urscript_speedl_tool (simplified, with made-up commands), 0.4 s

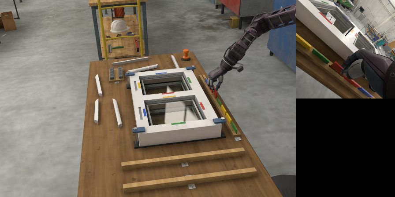R 286 780 1345, 0 100 0, -99 0 -12, 0, tips 12 33 104, 19 46 105, 4 46 105, -8 34 48, -18 34 43. Base. Camera 1675, -3 52 85, 100 5 0

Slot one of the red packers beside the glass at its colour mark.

speedl(in_tool([0.053, 0.046, -0.179, 0.00, 0.00, 0.00]), a=5)
rq_move(253)
set_thumb([0.000, 0.000, 0.000])
set_index([0.000, 0.000, 0.000])
set_middle([0.000, 0.000, 0.000])
set_ring([0.000, 0.000, 0.000])
set_little([0.000, 0.000, 0.000])
set_base([0.000, 0.000, 0.000])
